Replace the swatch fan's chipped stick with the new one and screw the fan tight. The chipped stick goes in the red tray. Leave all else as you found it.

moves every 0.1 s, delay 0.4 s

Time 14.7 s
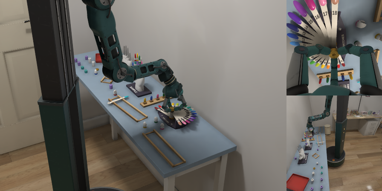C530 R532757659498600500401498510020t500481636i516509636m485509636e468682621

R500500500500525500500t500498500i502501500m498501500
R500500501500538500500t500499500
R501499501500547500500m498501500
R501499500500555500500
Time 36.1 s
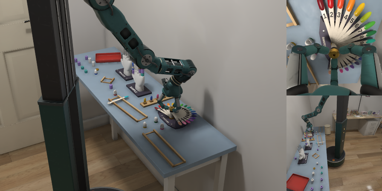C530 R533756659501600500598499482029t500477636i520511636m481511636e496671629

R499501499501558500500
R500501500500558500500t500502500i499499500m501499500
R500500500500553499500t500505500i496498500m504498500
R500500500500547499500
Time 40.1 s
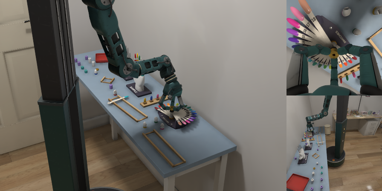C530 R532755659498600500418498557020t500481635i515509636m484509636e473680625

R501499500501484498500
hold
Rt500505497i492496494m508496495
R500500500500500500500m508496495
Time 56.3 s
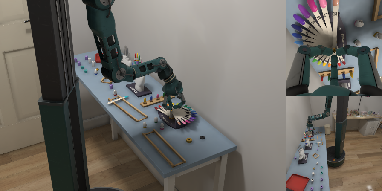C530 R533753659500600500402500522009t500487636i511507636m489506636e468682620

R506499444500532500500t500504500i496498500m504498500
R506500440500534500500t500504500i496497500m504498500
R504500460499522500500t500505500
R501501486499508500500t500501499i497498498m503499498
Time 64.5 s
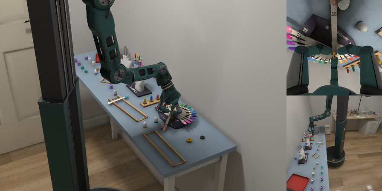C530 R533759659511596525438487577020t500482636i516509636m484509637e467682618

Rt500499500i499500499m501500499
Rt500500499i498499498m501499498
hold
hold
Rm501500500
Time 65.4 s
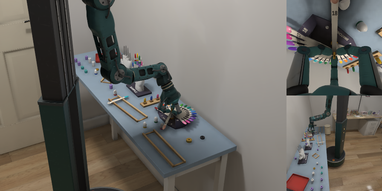C530 R533759659511596525438487577013t500486636i513508636m487507636e467682618

R500499501491498504500
R501499501489497504500
R501499501489497504500
R500498501490497504500
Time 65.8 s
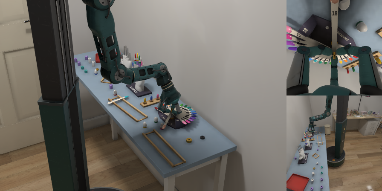C530 R533759659510597524438487577013t500486636i513508636m487507636e467682619

R500499500492498504500i499499500
R500499500494499503500
hold
R500500500499500500500i499499499
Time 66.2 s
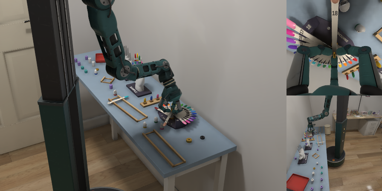C530 R533759659504599509435495576013t500485636i513508636m487507636e473680624

Ri499499499m501499499
Ri499499499
Ri499499499
R500498500i499499499
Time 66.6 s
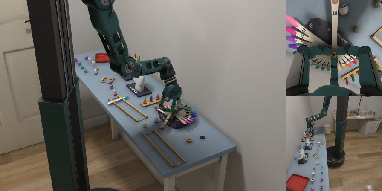C530 R533758659500600500434499575013t500485636i513508637m488507636e476679629

R500495500
R500492499
R500490499
R500489500
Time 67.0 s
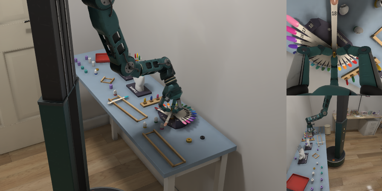C530 R533758659500600500434500575013t500485636i513507637m488507636e476679629

R500489500
R500489500
R500491500
R500495500
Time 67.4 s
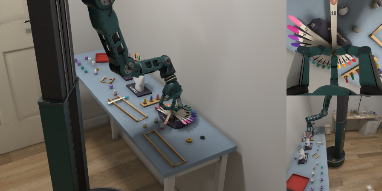C530 R533755659500600500434500575013t500485636i513507637m488507636e475679628

Rt500504501i496498501m503498501
hold
R500500500t500504501m503498501
Rt500505500i495497500m504498500
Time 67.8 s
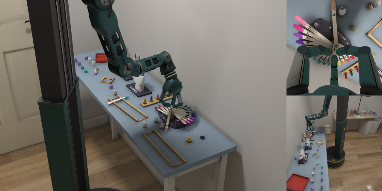C530 R533751659500600500434500575011t500486636i512507636m489507636e474679627

Rt500505500i495497500m504497500
R499500496500498499500t500505500m504497500
R497501488501496498500t500502499i497498498m503499499
R497501489t500503498i496498497m504498498
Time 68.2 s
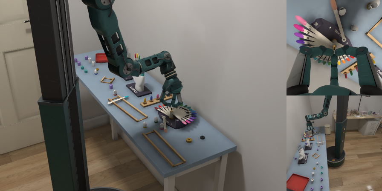C530 R533750659500600500434500575004t500490637i509505637m491505637e474679627

Rm504498497
R500499500
hold
hold
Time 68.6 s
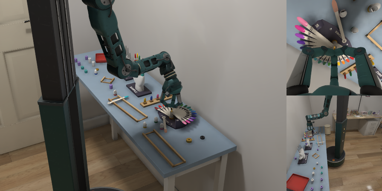C530 R532750656501600501432500573000t500492638i507504639m493504638e472680624

R496501487501496498500
R492501472501492496500
R488501462501490494500
R488503461502489493500
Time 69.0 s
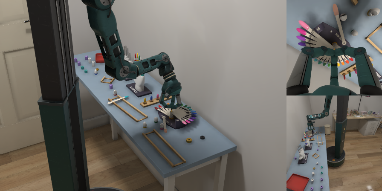C530 R532750655502600501431500573000t500492638i507504638m493504638e471681623

R489511465502490494500
R492519473501492496500
R496525485
R499526495500499499500
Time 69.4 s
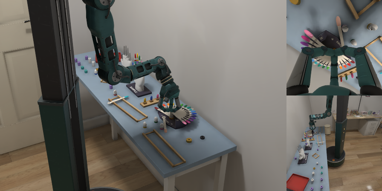C530 R530751646507600503425503566000t500492638i507504638m493504638e462683614

R500517500
hold
hold
hold
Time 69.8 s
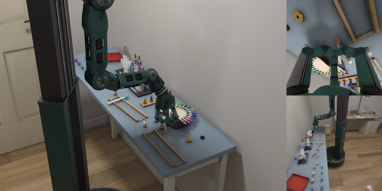C530 R526758634512599506418506556000t500492638i507504638m493504638e451683607

hold
R501507500
R501513500
R500512500
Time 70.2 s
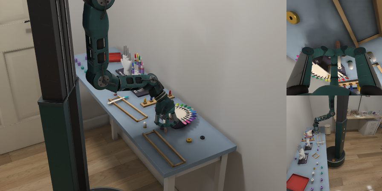C530 R526762634512599506418507556000t500492638i507504638m493504638e452683607

R500509499
R500507500
R500506500
R500505500
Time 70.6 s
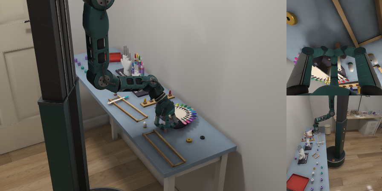C530 R526765633512599506418507556000t500492638i507504638m493504638e453683608

hold
R502502498
R504502494
R506502488
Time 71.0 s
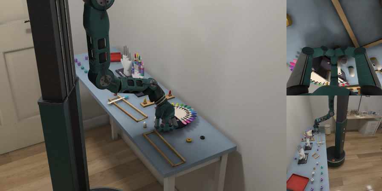C530 R526769633512599506418507556000t500492638i507504638m493504638e454683609

R509502482
R511501479
R512499479
R512499478
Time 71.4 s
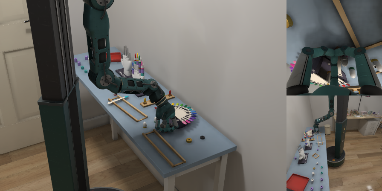C530 R527769632513599506418507556000t500492638i507504638m493504637e455683609

R512500479
R512500479
R512499479
R512499478
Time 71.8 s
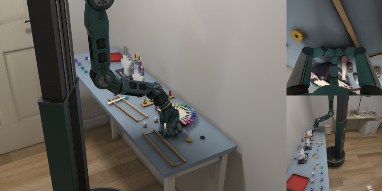C530 R532770624512599506418506556000t500492638i507504638m493504637e455683610

R512500478
R511500479
R511500479
R512500479
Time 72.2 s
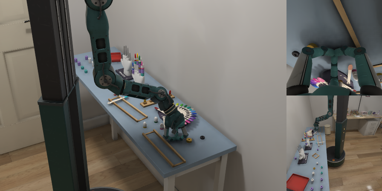C530 R537769615512599507418506556000t500492638i507504638m493504637e458683610

R512499480
R509499484
R505499490
R502498495
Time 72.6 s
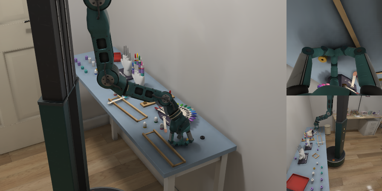C530 R542770606512599506418506556000t500492638i507504638m493504637e462683610

R501495499i497498498
R500492501
R498491503t500502498m503498498
R492490511499499500500t500499498i500500498m500500498
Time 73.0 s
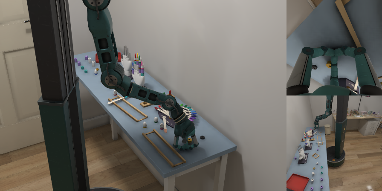C530 R546769599512599506418507556000t500492638i507504638m493504637e466682609

R486491521499497500500t500493499i506503499m494503499
R482494530498490502500t500490499i509505499m491505499
R481496535497482504500t500491500i509505500
R483499535496477506500
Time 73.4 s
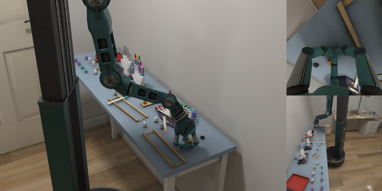C530 R547766599512599506418507556000t500492638i507504638m493504637e465683609

R486501531496475506500i502501500
R490502526497477505500
R492502520498482504500
R495501511499490502500
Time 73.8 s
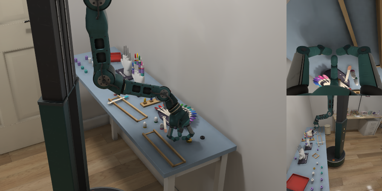C530 R539763611509599504410506543016t500483637i514508636m486508636e457683610

hold
hold
R500500500
R499499501t500498500i502501500m498501500
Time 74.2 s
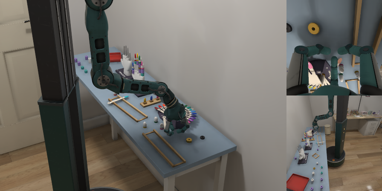C530 R533764622501600500401501511020t500481637i516509637m484509636e455683610

R495491506501506501500
R491484512501515501500m498501500
R489487514501528501500
R490494513501539501500
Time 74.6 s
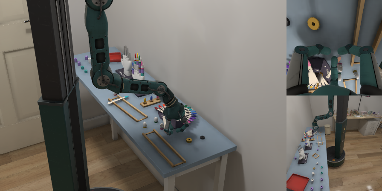C530 R533764623500600500400501509020t500481637i516509637m484509636e455683610

R492499512502545501500
R492503511502544501500
R494509509501534501500
R496513506501522501500
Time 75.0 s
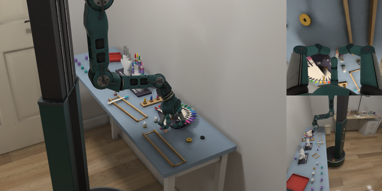C530 R529759628499600501408499538024t500480637i518510637m482510636e454683609

R497509502501511501500
R499503500500503500500
hold
hold
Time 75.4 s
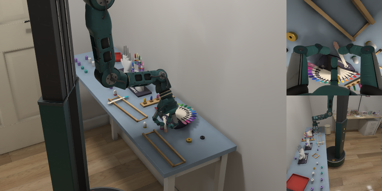C530 R526762632500600503442497582024t500480637i518510637m482510636e460683612

R501507501
R501513500
R501513500
R501509500501500500500
